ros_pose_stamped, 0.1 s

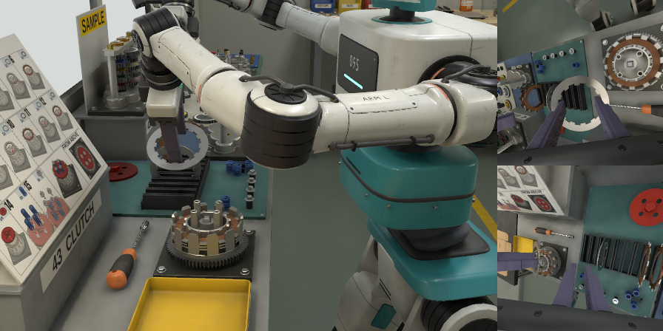R 453 -251 233, 9 44 -90, -18 -88 -44, 17. L 459 -62 185, -10 -50 -86, 17 84 -51, 58. Base. Camera 484 970 549, -14 -92 -37, -99 15 0
right_pose: {position: {x: 0.4527, y: -0.2506, z: 0.2327}, orientation: {x: -0.969, y: 0.100, z: -0.023, w: 0.227}}
right_gripper: {position: 0.0174}
left_pose: {position: {x: 0.4585, y: -0.0618, z: 0.1855}, orientation: {x: -0.096, y: -0.960, z: 0.264, w: 0.024}}
left_gripper: {position: 0.0579}
base: {forward: 0.0000, left: 0.0000, turn_left: 0.000}

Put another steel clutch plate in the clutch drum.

right_pose: {position: {x: 0.4474, y: -0.2887, z: 0.2195}, orientation: {x: -0.984, y: 0.101, z: -0.015, w: 0.145}}
left_pose: {position: {x: 0.4456, y: -0.0374, z: 0.1763}, orientation: {x: -0.097, y: -0.977, z: 0.191, w: 0.019}}
left_gripper: {position: 0.0609}
